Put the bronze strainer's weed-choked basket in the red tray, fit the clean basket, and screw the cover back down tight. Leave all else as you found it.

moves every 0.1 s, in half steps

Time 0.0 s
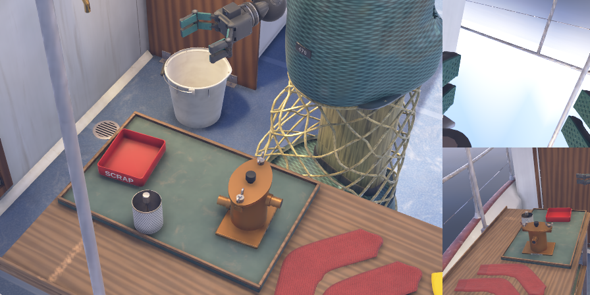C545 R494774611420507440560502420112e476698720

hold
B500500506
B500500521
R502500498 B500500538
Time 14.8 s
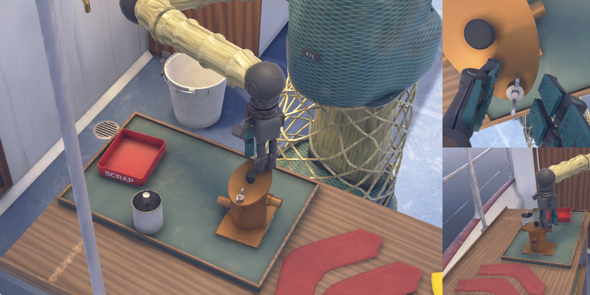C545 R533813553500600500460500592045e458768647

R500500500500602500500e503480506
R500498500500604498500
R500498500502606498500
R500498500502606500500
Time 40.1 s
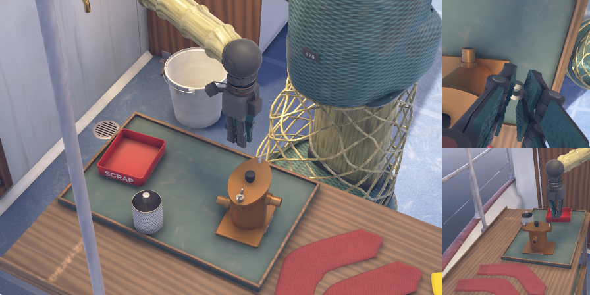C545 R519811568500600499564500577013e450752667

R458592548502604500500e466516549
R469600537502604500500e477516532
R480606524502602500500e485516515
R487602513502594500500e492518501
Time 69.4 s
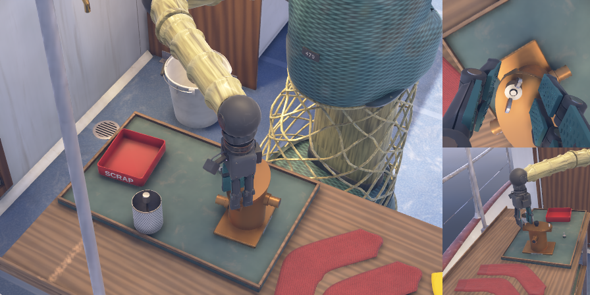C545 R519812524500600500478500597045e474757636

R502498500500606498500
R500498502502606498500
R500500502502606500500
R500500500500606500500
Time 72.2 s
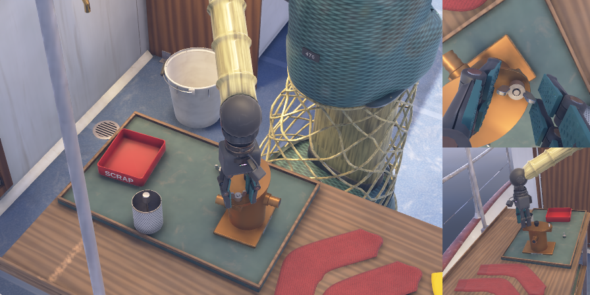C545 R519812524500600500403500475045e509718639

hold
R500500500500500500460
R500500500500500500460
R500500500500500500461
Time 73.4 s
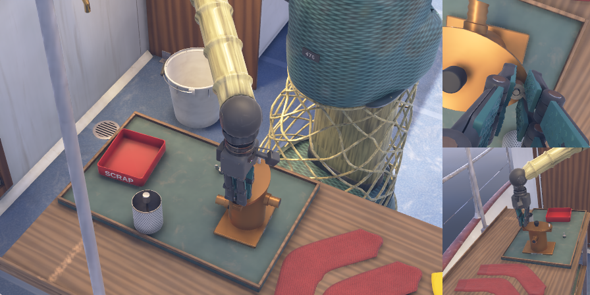C545 R520813524500600500464500407013e496726639

R500500502498390500500e462530501
R500498502500388500500
R500498502500388500500
R498500502498388500500
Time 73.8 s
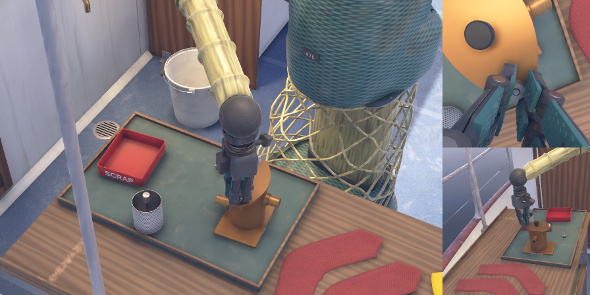C545 R520812524500600500545500411013e488733639

R498500502498390500500
R498500502500392500500
R498500502500394500500
R498498502498394500500
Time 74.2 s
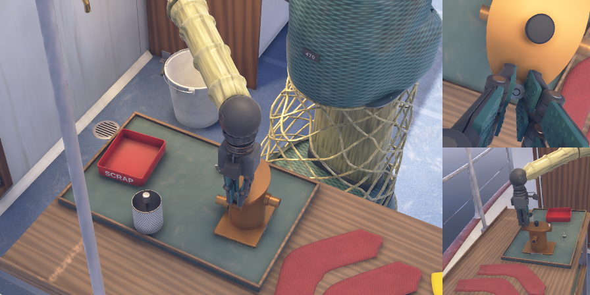C545 R520812524500600500596500472013e482741638

R498498502498394500500
R498498502500394500500
R498498502500396500500
R498498502498396500500
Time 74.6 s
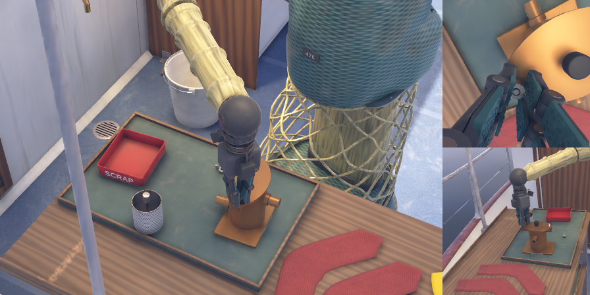C545 R520812524500600500587500549013e478748638

R498498502498394502500
R498498502500394502500
R498498502500396502500
R496500502500394500500
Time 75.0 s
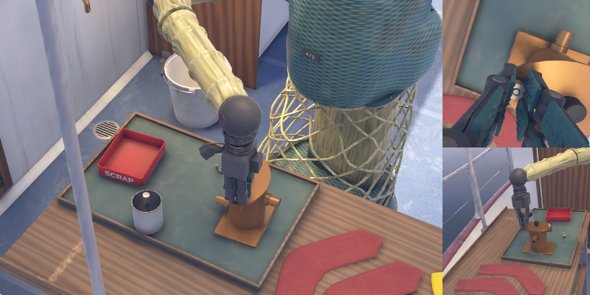C545 R520812524500600500536500593013e475754637

R496500502500394500500
R496498502498394500500
R496498502498394500500
R496498502498394502500
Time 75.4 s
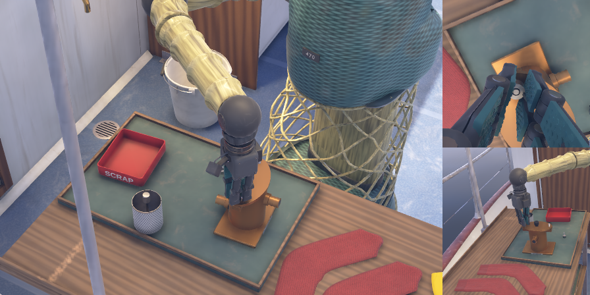C545 R520812524500600500449500586013e473760636

R496498502498396502500
R496498502500398502500
R496498502500398502500
R496498502500398500500
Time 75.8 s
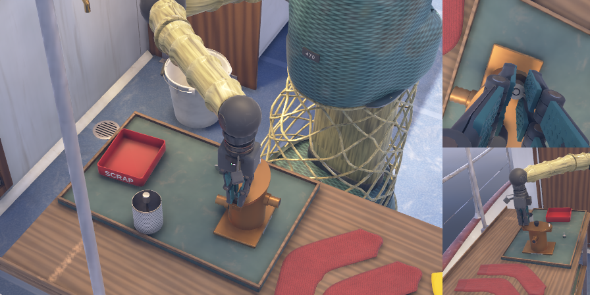C545 R520812524500600500403500525013e472764635

R496500504500400500500e494526497
R496500504498430502500
R496500504500470502500
hold
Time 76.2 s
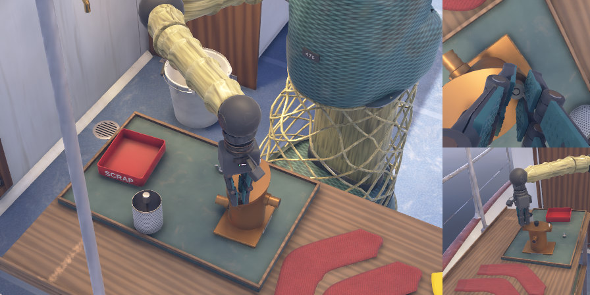C545 R520812524500600500403500475013e471767635

hold
R496500502500502500532
hold
hold
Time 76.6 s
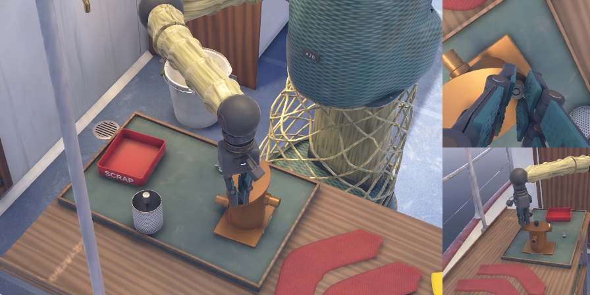C545 R520812524501600499403500475013e471767635

hold
hold
hold
hold
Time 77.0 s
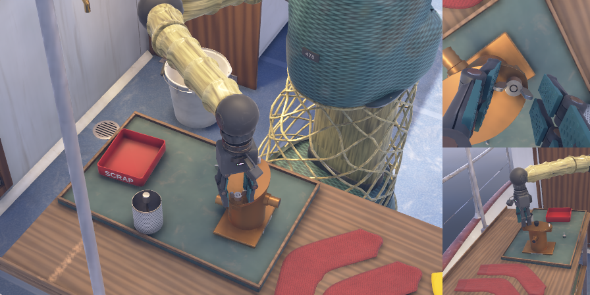C545 R519812524500600499403500475045e471767635

R504498500502530500500
R504498500502574500500
R502500500502598500500
R500502502500604500500
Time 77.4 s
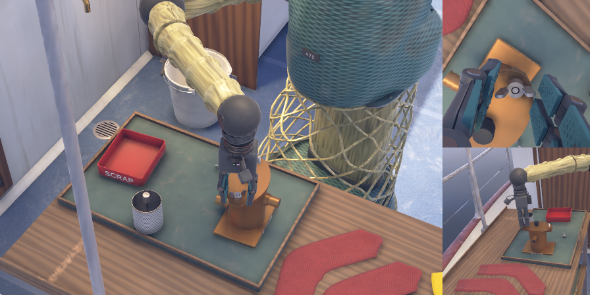C545 R520812524500600500402500520045e472765635

R498500500500604500500
R500498500502604500500
R502498500502604500500
R500500500500604500500
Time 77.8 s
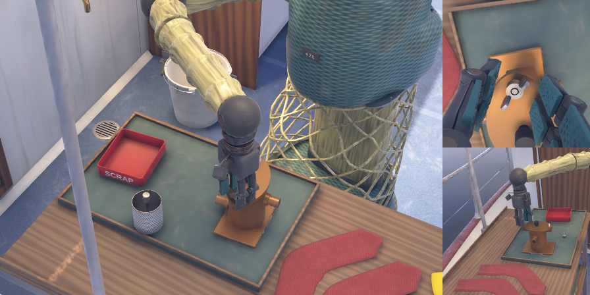C545 R520812524500600501445499584045e473761636

R500498502500604500500
R500500502500604500500e502486504
R502500498500604498500
R500500498500604498500
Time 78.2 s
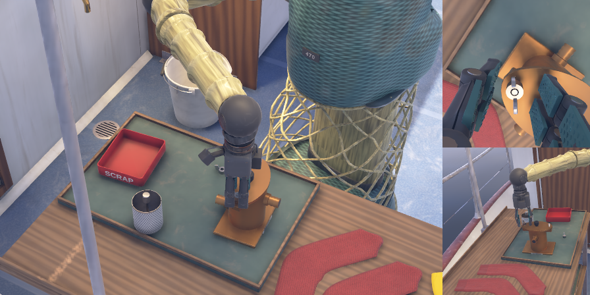C545 R520812524500600500520500598045e474757636

R500498500500604500500
R502498502502604500500
R500500500502604500500
R500500500500602500500
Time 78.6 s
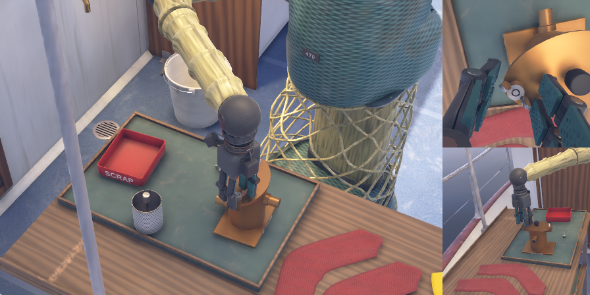C545 R519812524500600500584500555045e476752637

R502498500500572500500
R502498500500530500500
R500500500
hold
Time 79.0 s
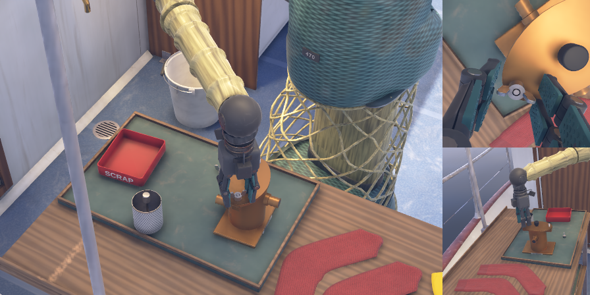C545 R519812524500600500597500525045e477749638

R500500502500500500460
R502500500500500500460
R502500500500500500460
R500500500500500500474
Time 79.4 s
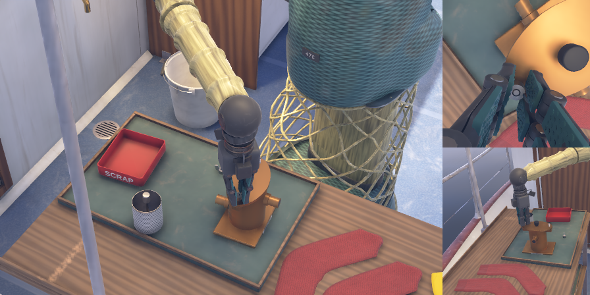C545 R520812524500600500597500525015e477749638

R500500502500498500500
R500498502500468500500
R500498502500426500500
R498498502500400500500
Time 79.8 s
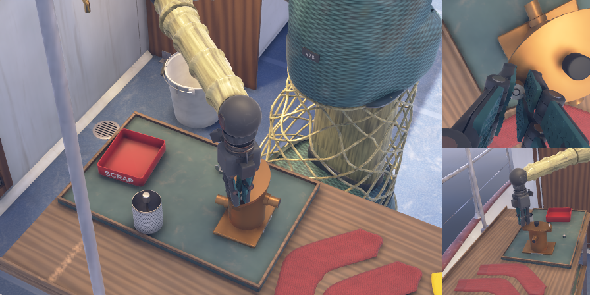C545 R520812524500600500587500549013e476751637

R498498502500394500500
R498498502498394500500
R498496502498394500500
R498494502500392500500
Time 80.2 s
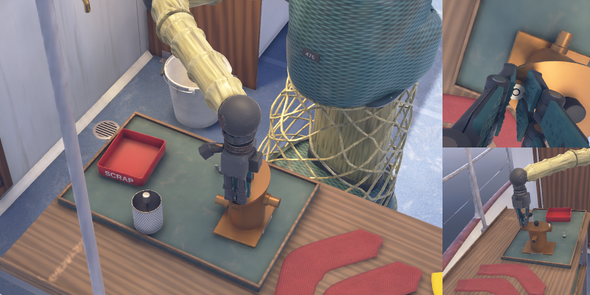C545 R520812524500600500525500597013e474757637

R500494502500394500500
R500496502500412502500
R498498502500452500500
R500498502500484500500
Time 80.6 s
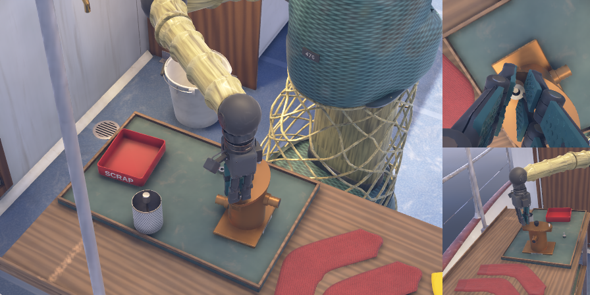C545 R520811524500600500466500594013e473760636

hold
hold
R498482502
R499466506
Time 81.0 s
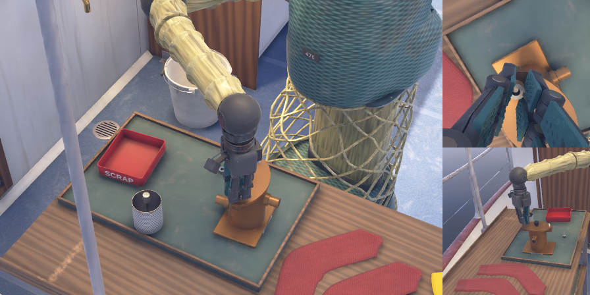C545 R520810524500600500464500593013e473760636

R490456525500506500500
R480460548500510500500
R467478579500512500500
R457500604502514500500
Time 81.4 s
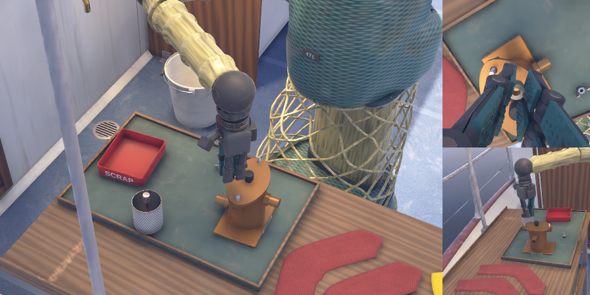C545 R515802534499600499470501595013e466755645

R454520615502516498500
R456530612502516498500
R456540610502516500500
R456548610502516500500
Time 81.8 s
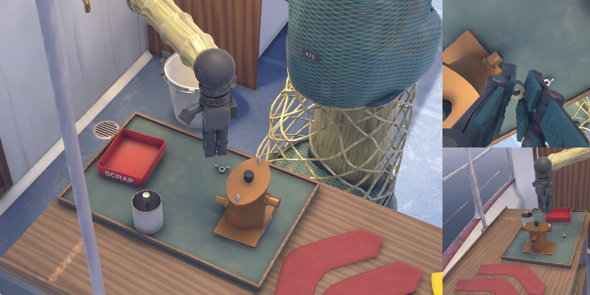C545 R505809558499600499481501598013e449755666

R455556608502516500500
R457562602502516498500
R462572594502516498500
R466584587502516500500e457544578
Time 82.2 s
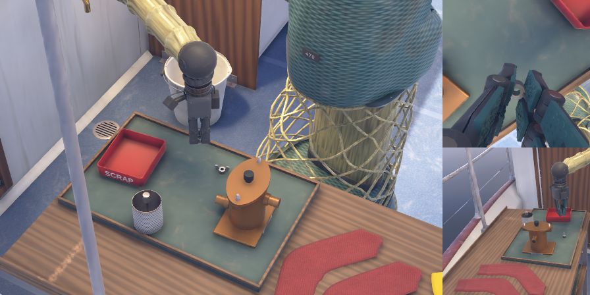C545 R496822581500600499492501600013e437760687

R472596569502516500500
R480602546502514500500
R490586523502508500500
R499560506
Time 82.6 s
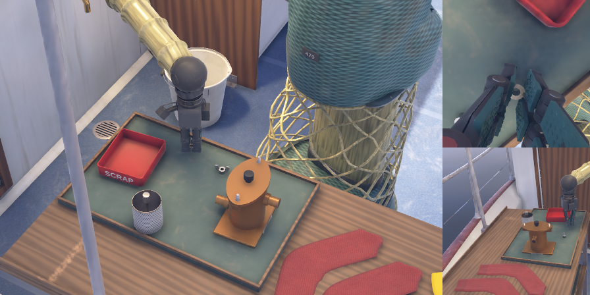C545 R491842591500600500502500600013e431770696

R502538500
R502524500
R500512500
hold
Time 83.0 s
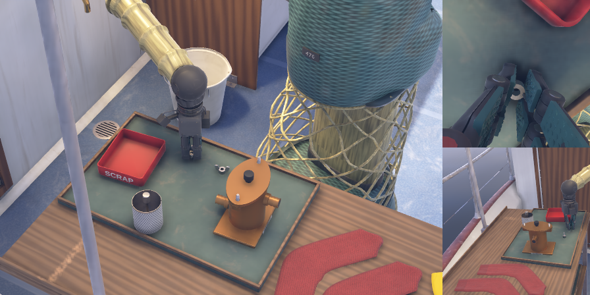C545 R491847592500600500502500600013e431772696

hold
R500508500500502500532
hold
hold
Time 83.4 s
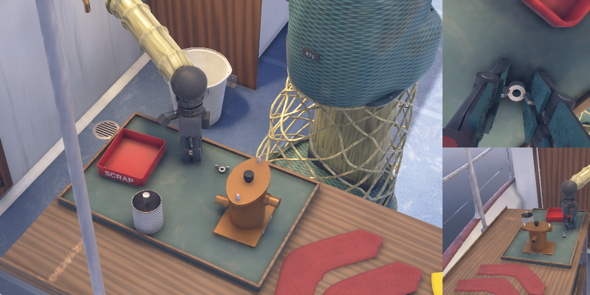C545 R491848591500600500503500600028e431772695

hold
hold
hold
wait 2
R500478500e500496504
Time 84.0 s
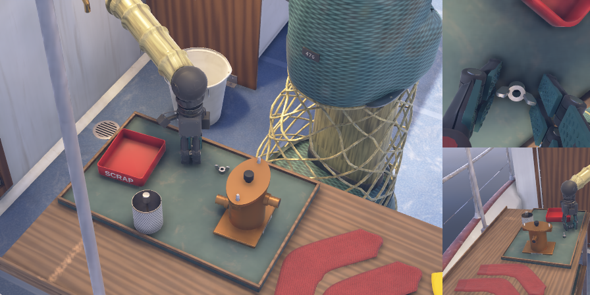C545 R491848591500600500503500600044e431772695

R502448500e504480504
R507416489500506500500e510462497
R518398476500512500500e519450482
R530400457500514500500e527448461
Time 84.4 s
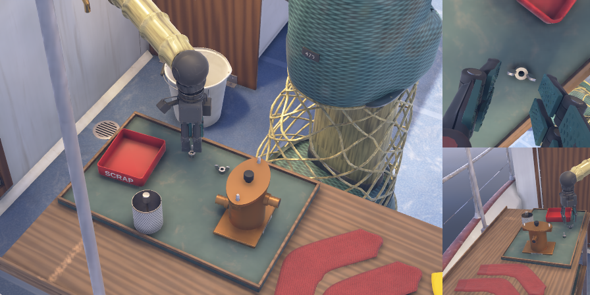C545 R493832589500600500507500600045e433765694

R539408442502514500500e535450441
R546418430502516500500
R551428423500516500500
R557436417498516500500
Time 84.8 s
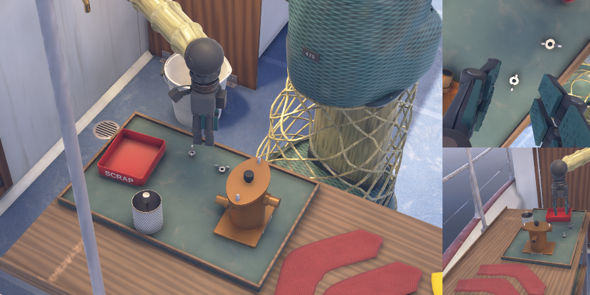C545 R502814575500600500519500598045e442754680

R559446414500516500500
R560454410500514500500
R560462406498514500500
R562472406498516500500e568490412
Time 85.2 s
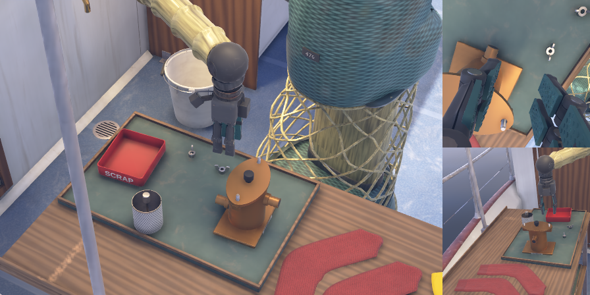C545 R514804558500600501529499596045e456748661

R560484410498516500500
R548504427498512500500
R532520451498508500500
R514518477498504500500
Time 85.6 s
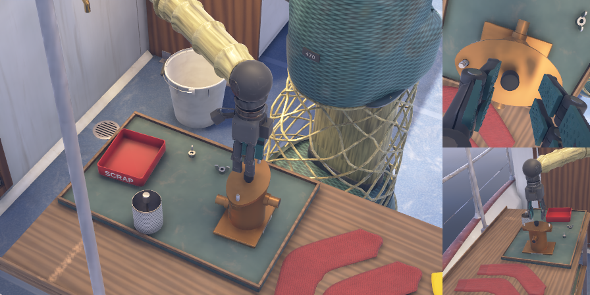C545 R526803540500600501539499592045e468748646

hold
hold
hold
R498532498500502500500
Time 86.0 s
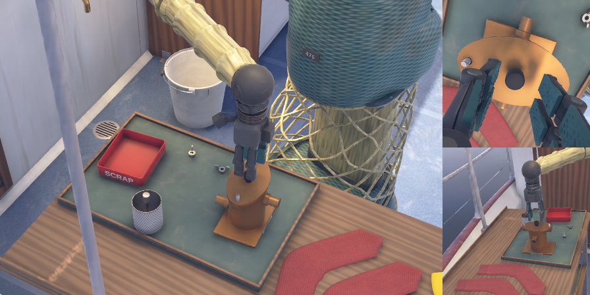C545 R526804539500600500539500592045e469748646

R498558498
R498548498
R498518500
hold
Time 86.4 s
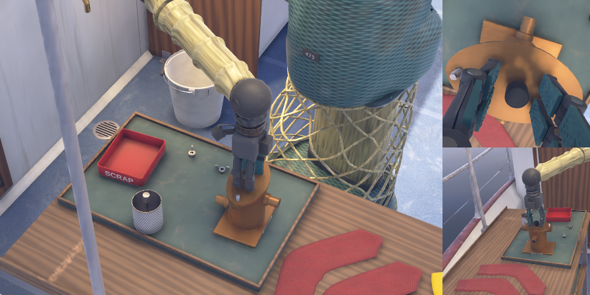C545 R526813538500600500540500592045e467752645

hold
R500500498500500500460
R500500500500500500460
R502500502500500500460
